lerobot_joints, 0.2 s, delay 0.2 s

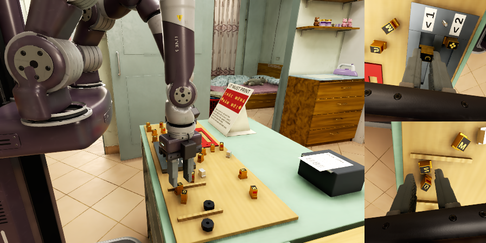R joints 6 23 34 121 1 3 67, 318 -218 64, -1 0 -100, 96 27 -1, 32. L joints -37 32 29 95 0 25 127, 365 -38 77, -1 1 -100, -100 0 1, 17. Torso joints 691. Base. Camera 204 -662 375, 25 91 -32, 97 -26 0
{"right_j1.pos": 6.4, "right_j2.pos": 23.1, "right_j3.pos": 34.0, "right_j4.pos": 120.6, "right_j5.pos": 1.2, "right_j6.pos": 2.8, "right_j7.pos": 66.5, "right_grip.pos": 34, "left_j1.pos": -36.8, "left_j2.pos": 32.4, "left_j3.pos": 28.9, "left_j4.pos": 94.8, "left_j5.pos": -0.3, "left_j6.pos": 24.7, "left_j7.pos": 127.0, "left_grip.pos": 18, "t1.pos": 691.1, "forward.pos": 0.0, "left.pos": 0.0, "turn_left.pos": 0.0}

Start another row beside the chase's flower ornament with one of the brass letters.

{"right_j1.pos": 6.4, "right_j2.pos": 23.1, "right_j3.pos": 34.1, "right_j4.pos": 120.6, "right_j5.pos": 1.4, "right_j6.pos": 2.7, "right_j7.pos": 66.3, "right_grip.pos": 34, "left_j1.pos": -37.4, "left_j2.pos": 34.0, "left_j3.pos": 29.3, "left_j4.pos": 93.8, "left_j5.pos": -0.8, "left_j6.pos": 23.4, "left_j7.pos": 128.8, "left_grip.pos": 0, "t1.pos": 691.2, "forward.pos": 0.1, "left.pos": 0.0, "turn_left.pos": 0.0}
